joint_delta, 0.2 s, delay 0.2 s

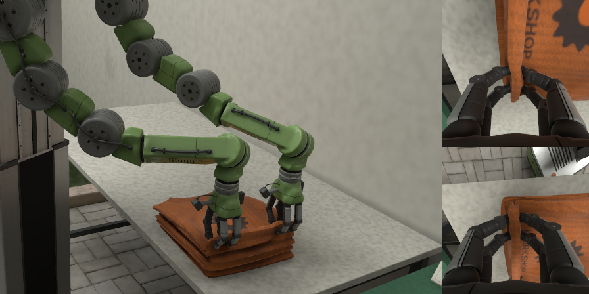R joints -26 21 20 52 144 115 21, 524 32 89, -4 2 -100, -84 54 5, 3, tips 18 -10 145, 18 9 145, -18 10 145, -18 -10 145. L joints -1 37 21 22 29 -98 -2, 630 197 90, -4 2 -100, -84 54 4, 4, tips 19 10 145, 18 -10 145, -18 -10 145, -18 10 145. Torso joints 841. Base. Camera 1006 -1056 775, -39 85 -34, 89 44 8

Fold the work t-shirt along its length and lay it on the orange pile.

R504507494494508493500497t500521489i500469481m500470482r500531482 L498517481493492512498496t500478488i500532480m500532481r500468480
